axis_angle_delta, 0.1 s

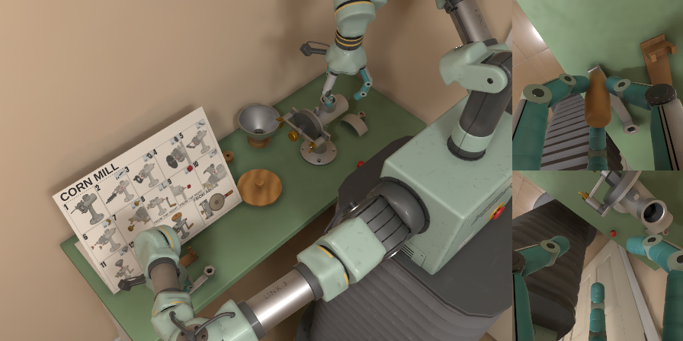R 370 -58 339, 0 0 -100, 13 -99 0, 68, tips 0 -42 146, 37 21 146, -36 21 147. L 341 500 51, 0 -1 -100, 100 8 0, 19, tips 0 18 146, 16 -9 146, -14 -8 146. Base. Camera -194 713 1227, 46 -41 -79, -66 -75 0

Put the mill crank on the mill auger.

right position: 0.0 0.0 0.0; rotation: 0.00 -1.00 0.04 0.1; gripper: 6.8; thumb: 0.0 0.0 0.0; index: 0.0 0.0 0.0; middle: 0.0 0.0 -0.1
left position: 0.3 -4.1 0.0; rotation: -0.02 0.03 -1.00 3.3; gripper: 0.4; thumb: 0.0 -1.3 -0.6; index: -1.6 0.9 -0.9; middle: 1.8 0.9 -1.0
base: 0.0 0.0 0.0
